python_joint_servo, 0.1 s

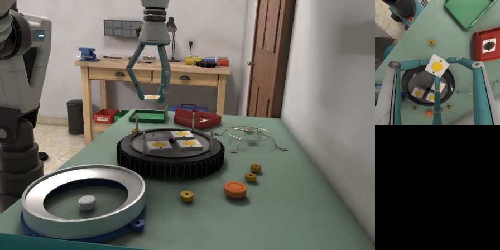R joints 125 39 -96 126 114 -86 73, 468 -70 124, -1 1 -100, 97 22 0, 54, tips 0 -31 198, 30 16 199, -30 17 199. Torso joints 254. Base. Camera 612 -910 294, -5 96 -28, 100 7 4
arm.servo_j([2.175, 0.675, -1.680, 2.205, 1.988, -1.501, 1.270])
arm.gripper.move(0.054)
arm.move_thumb(0.000, -0.031, 0.198)
arm.move_index(0.030, 0.016, 0.199)
arm.move_middle(-0.030, 0.017, 0.199)
torso.move(0.254)
base.move(0.000, 0.000, 0.000)

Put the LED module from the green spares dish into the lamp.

arm.servo_j([2.165, 0.843, -1.687, 2.199, 1.960, -1.581, 1.061])
arm.gripper.move(0.039)
arm.move_thumb(0.000, -0.023, 0.197)
arm.move_index(0.012, 0.009, 0.195)
arm.move_middle(-0.013, 0.009, 0.195)
